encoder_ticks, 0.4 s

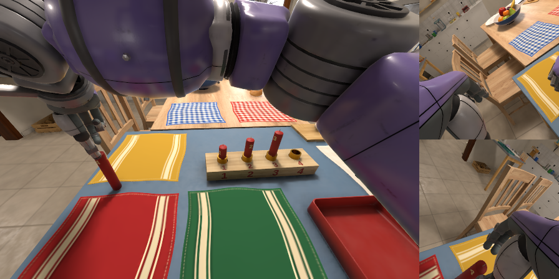R joints 151 -7 -87 83 -102 73 -120, 495 233 142, 1 0 -100, 82 58 1, 41, tips 14 19 125, 24 75 126, 7 75 126, -10 41 65. L joints 155 78 -63 97 90 -106 19, 460 415 287, 0 0 -100, -100 0 0, 96, tips 15 12 123, 21 -106 124, 4 -106 125, -13 -107 122. Torso joints 196. Base. Camera 236 -4 331, 82 -4 -57, -5 -100 0
3762,1970,1060,2998,893,2877,686,41,14,19,125,24,75,126,7,75,126,-10,41,65,3817,2932,1337,3154,3068,837,2264,96,15,12,123,21,-106,124,4,-106,125,-13,-107,122,196,0,0,2048

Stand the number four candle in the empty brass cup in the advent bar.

3741,1975,1037,3021,865,2859,710,41,15,18,125,24,75,126,7,75,126,-10,41,65,3817,2933,1337,3154,3067,836,2262,96,15,12,123,21,-106,124,4,-106,125,-13,-107,122,196,0,0,2048
